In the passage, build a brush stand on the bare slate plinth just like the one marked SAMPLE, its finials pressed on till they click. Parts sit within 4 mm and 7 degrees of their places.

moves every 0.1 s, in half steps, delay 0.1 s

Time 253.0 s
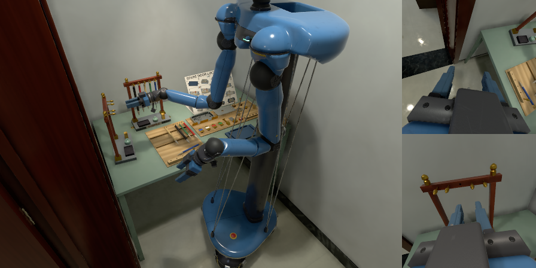C538 R393687558408519465463494593028e526681559 L477698431434575508500489599062e582679463

R567540471519498470500
R571538468517500468500
R577534465517500468500
R582530463515500468500
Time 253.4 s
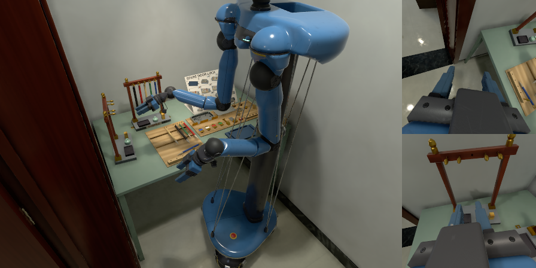C538 R409696551416545469461490591028e538682556 L476699431434575508500489599062e582679463

R590530462512502466500
R595528464512504466500
R597530465512504466500
R599532467510502465500
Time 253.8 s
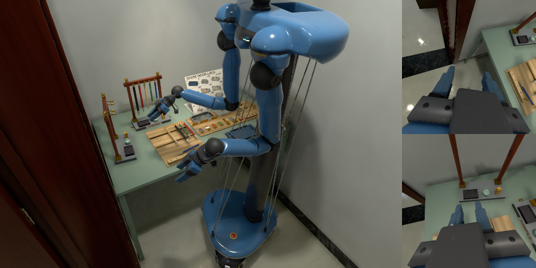C538 R427702544427564475461491591028e547681556 L476699431434575508500489599062e582679463

R599534471508502465500
R600538473510502465500
R598542475510502465500
R596546479510500465500
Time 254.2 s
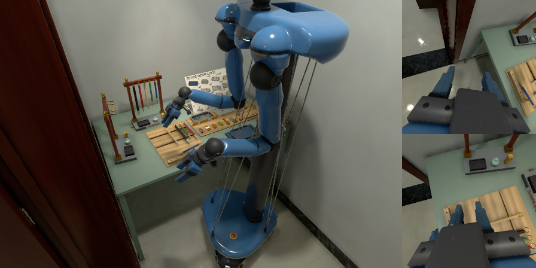C538 R449709538446583483461493592028e557679560 L476699431434575508500489599062e582679463

R593550482512496464500
R589554484512496464500
R585558485512494464500
R581562487510492467500
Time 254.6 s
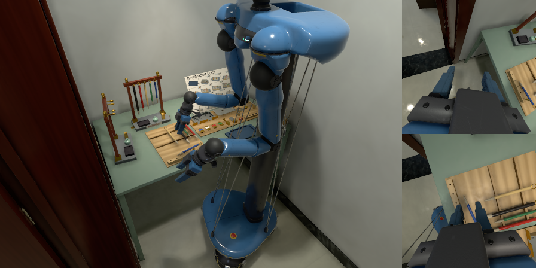C538 R471721534472596493459495591028e561678567 L476699431434575508500489599062e582679463

R579564489510490467500
R575568490510490467500
R555558492507492473500
R526538497
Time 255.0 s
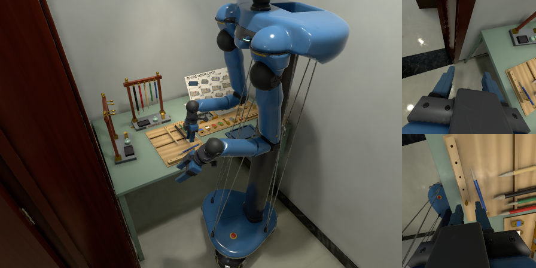C538 R488736532496600500452498588028e560678570 L476699431434575508500489599062e582679463

R506522499500498496500
hold
hold
hold
